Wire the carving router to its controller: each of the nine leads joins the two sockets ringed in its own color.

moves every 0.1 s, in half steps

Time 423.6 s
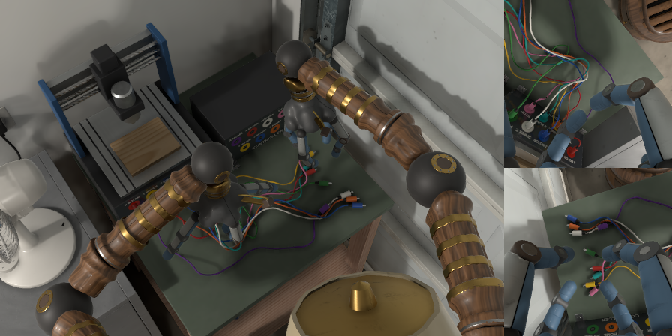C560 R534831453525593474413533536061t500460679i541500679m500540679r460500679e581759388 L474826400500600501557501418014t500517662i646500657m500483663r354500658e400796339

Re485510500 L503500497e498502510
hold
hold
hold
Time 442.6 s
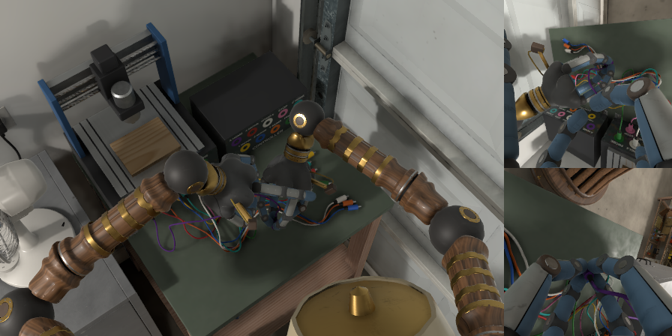C560 R505851414473580446408462490009t500486678i513499677m500514677r485500678e599795378 L493806408544586528488536408018t500520662i638500665m500482661r364500665e385784331

R475488537542476530500 L457468482498514501500t500506501i505500496r492500494
R477490536544476531500e523504497 L453466482500516500500i505500496m500497501r494500496
R477490536544478531500e528508494 L454468481498516501500i505500496r496500497
R477490536543480529500e526512491 L473478488498510501500i504500496
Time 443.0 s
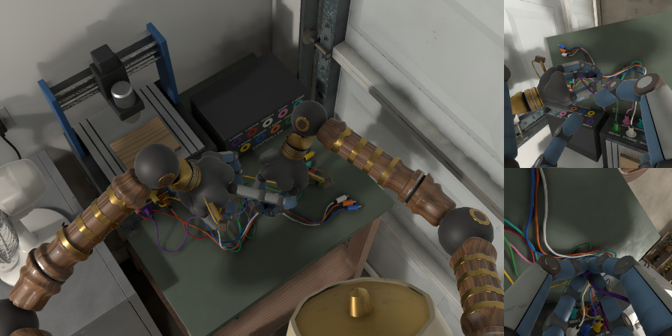C560 R499849423462587467423451459008t500486678i513499677m500514677r485500678e604795377 L483799404546586522477536409031t500526663i643500660m500475663r354500658e379781325

R479492538543480529500e525516487
R483492536545480524500
R489494533549484518500
R491498528552490510500
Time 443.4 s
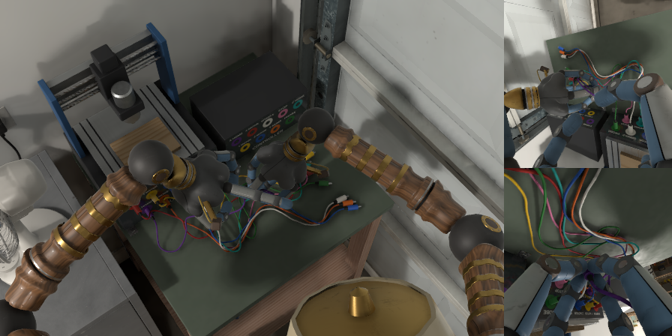C560 R494848432451587491439458433008t500486678i513499677m500514677r485500678e610799374 L482799404547586521475535410031t500526663i646500658m500475663r354500657e379781325

R496498526554496503500
R500498524555498500500
R502500523556500497500e531516482
R504502524557500497500
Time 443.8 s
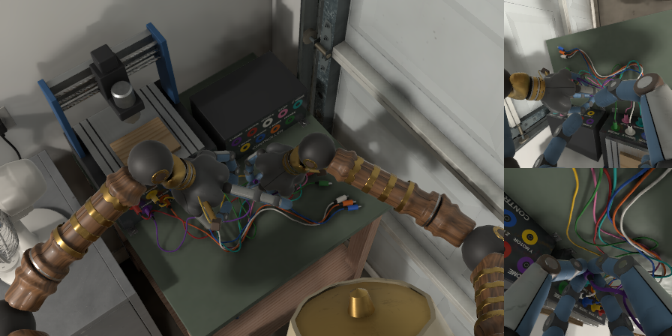C560 R493848440451584524441489420008t500486678i513499677m500514677r485500678e617803370 L482799404547586521476535410031t500526663i646500658m500475663r354500657e379781325

R504500524559500496500
R503502523557502497500
R502504523557500497500
R501506526557498497500
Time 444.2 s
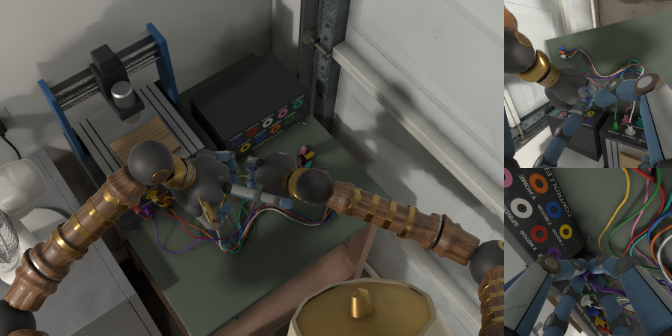C560 R494848447454567557442526423008t500486678i513499677m500514677r485500678e621810364 L482799404547586521476535410031t500526663i646500658m500475663r354500657e379781325

R501506526558498498500
R497510528557494501500
R492512532555490502500
R488514532554486504500
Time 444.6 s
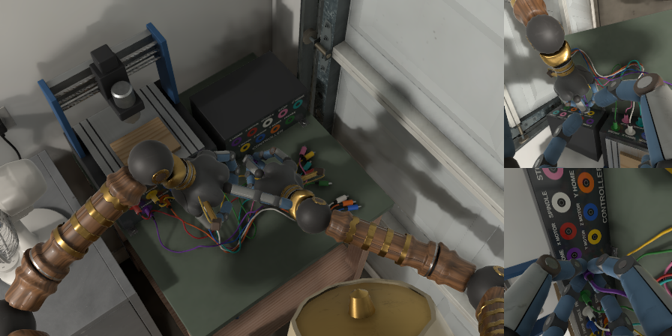C560 R492848455450539577447556437008t500486678i513499677m500514677r485500678e621822353 L482799404547586521476535410031t500526663i646500658m500475663r354500657e379781325

R489516529550482504500
R494514516532488503500
hold
R503502497
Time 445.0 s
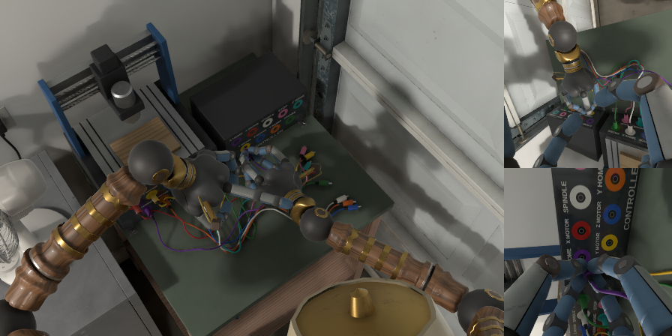C560 R490850459443519580451569448008t500486678i513499677m500514677r485500678e617831345 L482799404547586521476535410031t500526663i646500658m500475663r354500657e379781325

hold
hold
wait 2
R504498498
hold
